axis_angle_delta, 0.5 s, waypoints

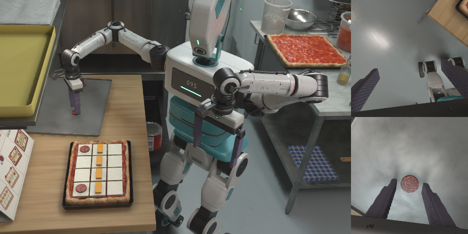R 317 -517 34, 0 0 -100, -35 -94 0, 52. L 406 287 303, 0 0 -100, 0 -100 0, 128. Base. Camera 1241 739 1114, -65 -48 -59, -63 77 7

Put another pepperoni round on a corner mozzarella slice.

right position: 0.0 0.0 -1.8; rotation: -0.87 -0.49 -0.04 0.2; gripper: 4.2
left position: 0.0 0.0 0.0
base: 0.0 0.0 0.0
